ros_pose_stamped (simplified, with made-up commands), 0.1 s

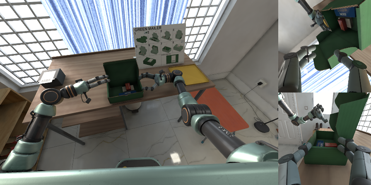R 577 -39 857, -20 98 -1, 97 20 12, 70, tips 0 -44 145, 12 43 147, -12 43 146. L 524 169 941, 56 -82 -15, 48 46 -75, 48, tips 0 34 146, 12 -31 147, -12 -31 147. Base. Head -2 52. Camera 123 -2 1337, 62 -2 -79, -3 -100 0
right_pose: {position: {x: 0.5775, y: -0.0390, z: 0.8573}, orientation: {x: -0.417, y: -0.576, z: -0.477, w: 0.517}}
right_gripper: {position: 0.0700}
right_thumb: {thumb_x: 0.0000, thumb_y: -0.0440, thumb_z: 0.1450}
right_index: {index_x: 0.0115, index_y: 0.0431, index_z: 0.1466}
right_middle: {middle_x: -0.0115, middle_y: 0.0431, middle_z: 0.1464}
left_pose: {position: {x: 0.5235, y: 0.1685, z: 0.9413}, orientation: {x: 0.044, y: 0.755, z: -0.519, w: 0.397}}
left_gripper: {position: 0.0483}
left_thumb: {thumb_x: 0.0000, thumb_y: 0.0343, thumb_z: 0.1458}
left_index: {index_x: 0.0115, index_y: -0.0312, index_z: 0.1467}
left_middle: {middle_x: -0.0115, middle_y: -0.0311, middle_z: 0.1465}
base: {forward: 0.0000, left: 0.0000, turn_left: 0.000}
head: {pan: -0.035, tilt: 0.907}

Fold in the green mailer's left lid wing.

right_pose: {position: {x: 0.5761, y: -0.0399, z: 0.8417}, orientation: {x: -0.417, y: -0.586, z: -0.475, w: 0.508}}
right_gripper: {position: 0.0738}
right_thumb: {thumb_x: 0.0000, thumb_y: -0.0475, thumb_z: 0.1458}
right_middle: {middle_x: -0.0115, middle_y: 0.0439, middle_z: 0.1465}
left_pose: {position: {x: 0.5095, y: 0.1819, z: 0.9574}, orientation: {x: -0.005, y: 0.762, z: -0.532, w: 0.370}}
left_gripper: {position: 0.0469}
left_thumb: {thumb_x: 0.0000, thumb_y: 0.0332, thumb_z: 0.1457}
left_index: {index_x: 0.0115, index_y: -0.0315, index_z: 0.1470}
left_middle: {middle_x: -0.0115, middle_y: -0.0314, middle_z: 0.1466}
base: {forward: 0.0001, left: -0.0001, turn_left: 0.000}
head: {pan: -0.035, tilt: 0.909}
